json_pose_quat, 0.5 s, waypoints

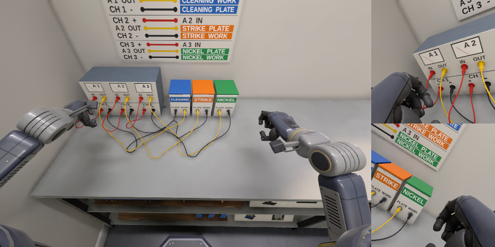R 476 -273 179, 47 15 -87, 88 0 48, 10, tips 18 29 106, 17 65 108, 6 43 74, -10 40 66, -22 40 59. L 532 362 178, 40 -6 -92, -81 -49 -32, 11, tips 18 -29 107, 18 -65 108, 6 -44 74, -10 -40 66, -22 -39 60. Base. Head 0 46. Camera 113 1 581, 70 0 -72, 0 -100 0
{"right": {"position": [0.476, -0.273, 0.179], "rotation": [0.123, 0.670, 0.696, 0.227], "gripper": 0.010, "thumb": [0.018, 0.029, 0.106], "index": [0.017, 0.065, 0.108], "middle": [0.006, 0.043, 0.074], "ring": [-0.010, 0.040, 0.066], "little": [-0.022, 0.040, 0.059]}, "left": {"position": [0.532, 0.362, 0.178], "rotation": [0.077, -0.841, 0.501, -0.190], "gripper": 0.011, "thumb": [0.018, -0.029, 0.107], "index": [0.018, -0.065, 0.108], "middle": [0.006, -0.044, 0.074], "ring": [-0.010, -0.040, 0.066], "little": [-0.022, -0.039, 0.060]}, "base": [0.000, 0.000, 0.000], "head": [-0.001, 0.799]}

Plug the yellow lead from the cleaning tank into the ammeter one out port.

{"right": {"position": [0.476, -0.274, 0.179], "middle": [0.006, 0.044, 0.073], "ring": [-0.010, 0.041, 0.066], "little": [-0.021, 0.040, 0.059]}, "left": {"position": [0.482, 0.292, 0.188], "rotation": [0.116, -0.690, 0.678, -0.223], "gripper": 0.010}, "base": [0.000, 0.000, -0.001], "head": [-0.001, 0.801]}
